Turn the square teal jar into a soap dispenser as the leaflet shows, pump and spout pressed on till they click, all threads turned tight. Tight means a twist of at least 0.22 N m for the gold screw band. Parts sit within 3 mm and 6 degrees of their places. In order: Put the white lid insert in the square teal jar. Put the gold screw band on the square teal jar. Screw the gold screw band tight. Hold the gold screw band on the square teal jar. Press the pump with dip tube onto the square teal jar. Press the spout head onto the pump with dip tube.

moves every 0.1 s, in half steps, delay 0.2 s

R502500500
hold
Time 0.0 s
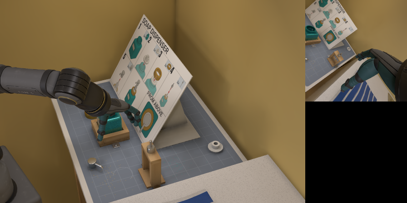C539 R478691460500600500581500559081t513490603i520589604m505590605e390667472

Ri501500500
Rm501500500
Ri502500500m502500500
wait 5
B503502494
B512505480
B524510463
B534514448
B539516438
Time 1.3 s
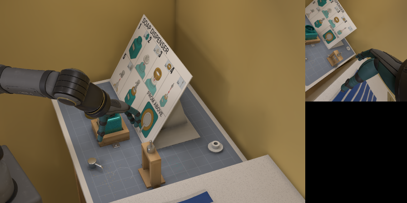C539 R479691458501600500583499556081t513490603i520589604m505590605e393667475

B540516436
B536514442
B528511455
B517507473
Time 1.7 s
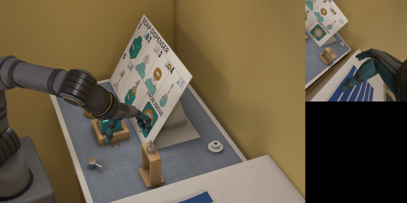C539 R485691453500600500591500541081t513490603i520589604m505590605e403667484

hold
hold
hold
hold
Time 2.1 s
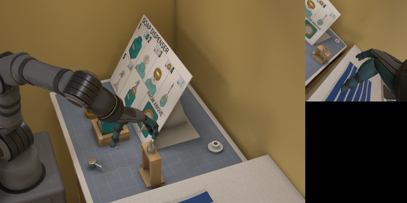C539 R488691451500600500594500535081t513490603i520589604m505590605e406667486

R502500502
hold
hold
R511508511500498500500t500504501i500492501m500495500
R522518522500496500500t500510501i500487501m500489500
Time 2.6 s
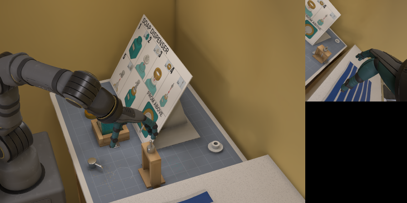C539 R487691451500600500594500535081t513490603i520589604m505590605e406667486

R542536544500492500500t500512501i500487500m500488500
R559552562500490500500t500513500i500489500m500488500
R573564577500488500500t500511500i500488500m500488500
R580570586500486500500t500512500i500495500m500488500
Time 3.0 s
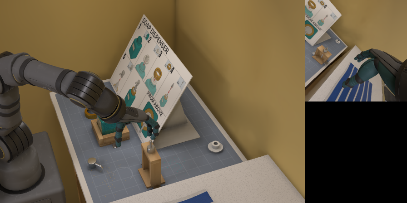C539 R491694454500600500593500537064t513500605i520575605m505578605e407667487

R584574592500484500500t500505500i500495500m500495500
R586576594500484500500t500504500i500496500m500495500
R586576594500484500500t500503500
R586576594500484500500t500499500i500499500m500499500
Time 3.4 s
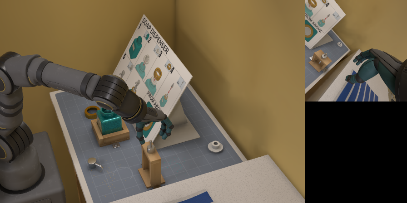C539 R503705467500600500590500544043t513511605i520566605m505567605e412668487

R586576594500484498500t500508499i500496499m500496499
R588576595500484498500t500502500i500499500m500499500
R588576595500484498500t500506499i500497499m500497499
R586576594500484498500t500499500i500502500m500501500
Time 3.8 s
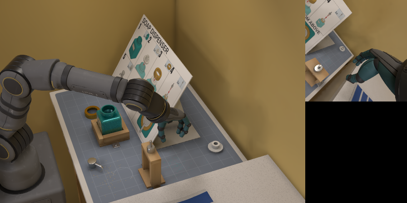C539 R516717482500600500586500551035t513515604i520562605m505563605e421671486

R586576594500484498500
R586576594500484498500
R586578592500484500500
R586578592500484500500
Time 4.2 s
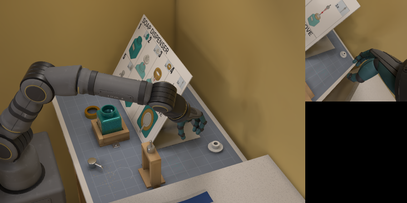C539 R529728496500600500581500559035t513516604i520563605m505563605e433678487

R584578590500486498500
R580580586500486498500
R569584575500488498500
R557584560500490498500
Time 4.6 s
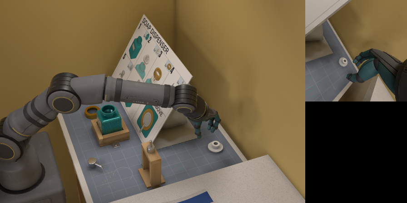C539 R541740510499600500576500565036t513516604i520564605m505564605e447691491

R536574540
R520558522
R509538509
hold
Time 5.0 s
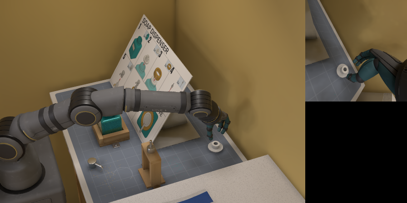C539 R550752519500600500573500569036t513516604i520564605m505564605e455704494

hold
hold
hold
hold
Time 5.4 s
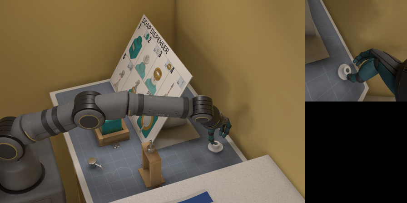C539 R550756520500600500572500569036t513516604i520564605m505564605e455705494

hold
hold
hold
R500498498
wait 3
R496514500
R494530501t500502500i500498500m500498500
R494540501500500502500t500508500i500493500m500492500
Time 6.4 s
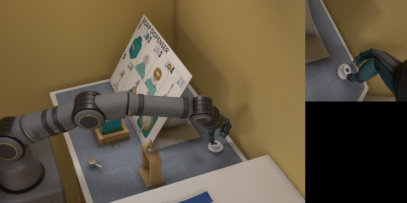C539 R550756520500600500572500569036t513516604i520564605m505564605e455705494

R496538502t500506500m500494500
R498528500i500499500m500499500
Rt500500501i500499500m500499500
Rt500503500i500496500m500496500
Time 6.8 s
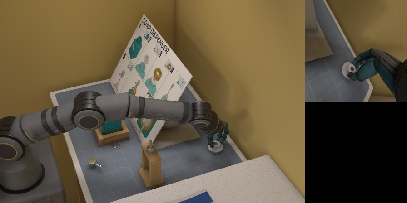C539 R550762520500600500572500569024t513521604i520558605m505558605e455705494

Rt500504500i500496500
Ri500496500m500496500
Rt500504499i500499500m500500499
Rt501509498i499498499m500498499
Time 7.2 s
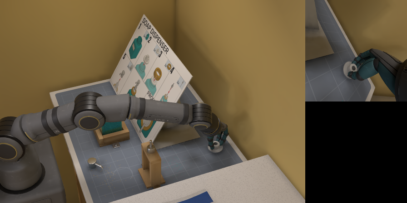C539 R550763520500600500572500569021t513522605i520556605m505555605e456705494

Rt501513496i499495498m500496498
R500496500
R500484500i499493499m500495499
R496466500
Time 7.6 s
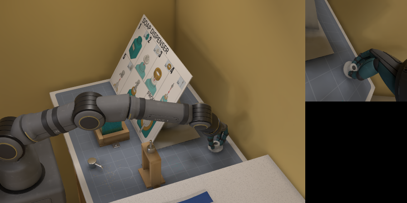C539 R550763520499600500572500569019t513525604i520557605m505555605e456705494

R478444494
R457430488i499493498m500495498
R431424482
R412426478
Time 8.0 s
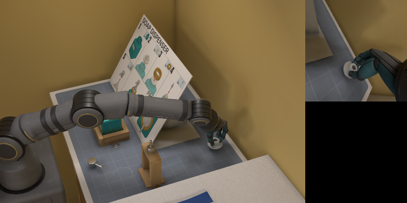C539 R547756519500600500572500569019t513525604i520557606m505555605e453700493

R396426474
R386426471
R378424469
R376424468
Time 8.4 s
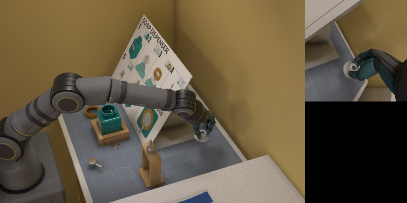C539 R533745516500600500572500569019t513524604i520556605m505555605e440683490

R378426471
R386430473
R406442477
R427456481
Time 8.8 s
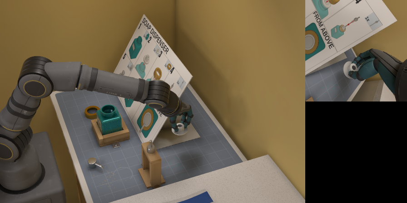C539 R515733511501600500572500569019t513524604i520556605m505555605e421671490

R455472488
hold
hold
hold
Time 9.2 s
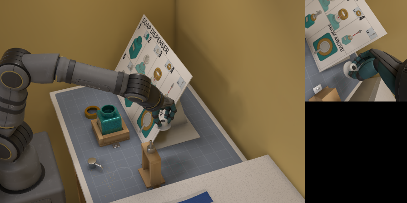C539 R506728509500600500572500569019t513524604i520556605m505555605e412668492

hold
hold
B497502500
B487509500
Rt502509498m500496499 B474518500
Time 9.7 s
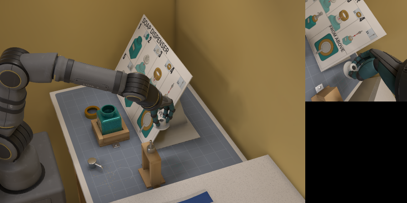C539 R505728509500600500572500569019t513524604i520556605m505555605e411668492

Rt502507499i499495499m500497499 B462526500
B456530500
R498498500 B454532500
Rt501508498 B457529500
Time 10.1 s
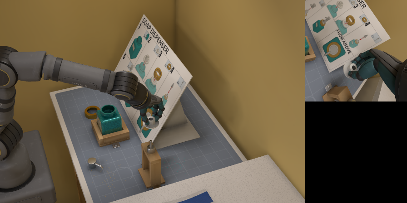C539 R492728512499600500572501569019t513524604i520556605m505554605e395668496

B465524500
B478515500
B491506500
hold
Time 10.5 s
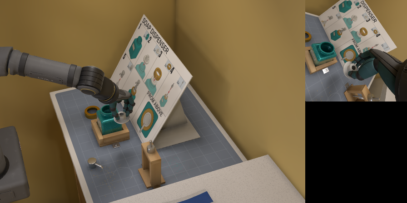C539 R472727517500600500572500569019t513524605i520556605m505554605e378668500

hold
hold
R493498515
R487496535
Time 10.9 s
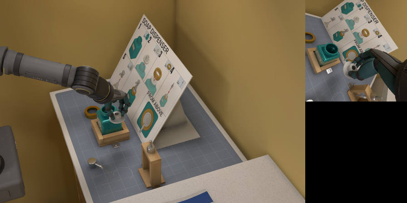C539 R472728517500600500572500569019t513524605i520556605m505554605e378668500

R474494568
R463494595
R458508607
R458522605
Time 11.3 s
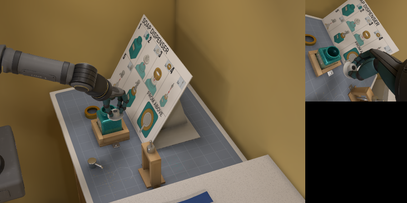C539 R469727523500600500572501569019t513524605i520556605m505554605e375667502

R471534576t500509498i500494498
R482538546t500510497
R492530519t500508498
R497518508t501508498i499495499
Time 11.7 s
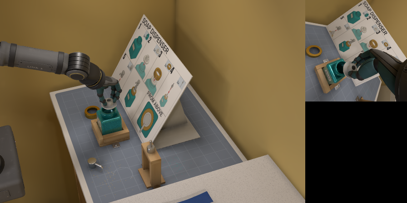C539 R463730537500600500572501569019t513524605i520556605m505554605e371666504

hold
hold
hold
hold
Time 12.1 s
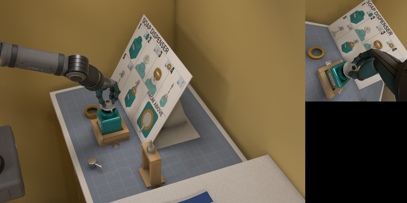C539 R463733539500600500572501569019t512524604i520556605m505555605e372666504

hold
R500504498502500498500
R500510496504500498500
R500512496
R502512496
R502512498502500500500
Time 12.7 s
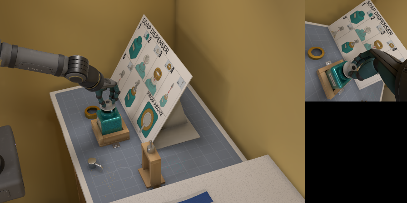C539 R463734539500600501572499569019t512524604i520556605m505555605e372666504

R502510500
R500510500t502508498
R500510500
hold
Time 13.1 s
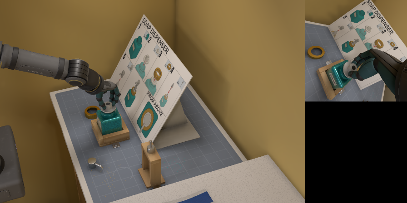C539 R463736539500600502572499569019t512524604i520556605m505555605e372666504

hold
hold
hold
hold
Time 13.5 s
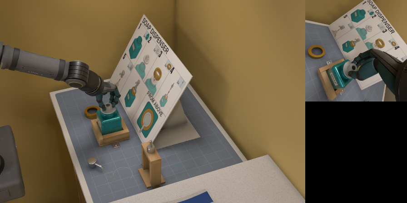C539 R463737539500600502572498569019t513524604i520556605m505554605e372666504

hold
R502502500
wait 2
Rt501506499i499496499m500498500
Rt500502500i500499500m500499500
Rt500499500i500501500m500501500
Rt500499500i500502500m500502500
Rt500498500i500502500m500502500
Rt500498500i500503500m500503500
Rt500497500m500503500
Rt500497500i500501500
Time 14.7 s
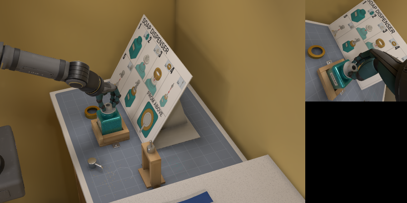C539 R463737539500600502572499569024t513521605i520559605m505557605e373666504

Rt500497500
hold
Rm500501500
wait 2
R500482500t500496500i500505500m500505500
R498468504500498500500t500490500i500510500m500511500
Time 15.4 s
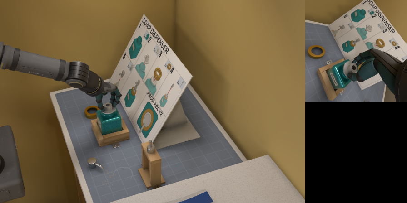C539 R463737539500600502572498569030t513518605i520560605m505560605e373666504

R483468527500488500500t500485500i500515500m500515500
R465484553498476500500t500485500i500515500m500515500
R449516578498466500500
R439548591498460500500
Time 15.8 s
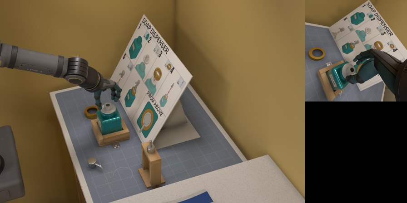C539 R461733542500600502569499572058t513505605i520575606m506575605e371666504

R437572597498458500500
R437586595498460500500
R444594583498464500500
R453594570500470500500
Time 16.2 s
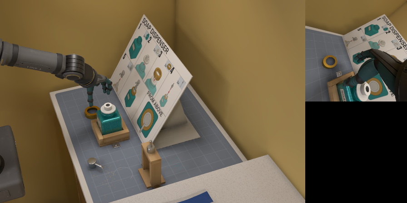C539 R451742556500600500552500585068t513499605i520579606m506579605e372666506

R469582547500480500500
R481564526
R493540511
hold
